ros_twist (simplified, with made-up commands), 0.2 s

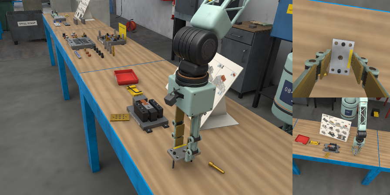R 934 164 78, -2 -1 -100, 0 -100 1, 55. Camera 1316 643 580, -40 -79 -47, -90 44 1

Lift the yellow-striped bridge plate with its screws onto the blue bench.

twist: {linear: {x: 0.002, y: 0.005, z: -0.148}, angular: {x: 0.00, y: 0.00, z: 0.00}}
gripper: {position: 0.046}
